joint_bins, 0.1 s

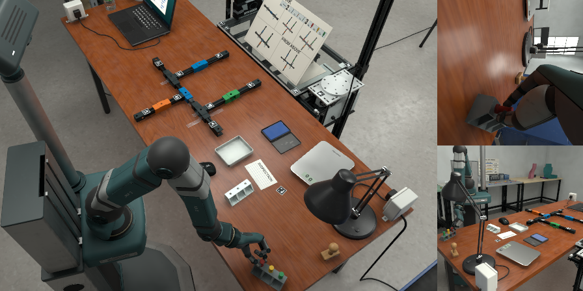R joints 22 32 140 -47 -58, 492 -195 52, 25 -65 -72, 94 35 0, 2, tips 15 35 125, 15 60 126, 6 44 75. Torso joints 548. Base. Camera 237 -612 1277, 16 59 -79, 97 -25 0

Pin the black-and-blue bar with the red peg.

128 122 129 132 128 2 128 131 127 128 125 127 128 128 127 128 128 128 128
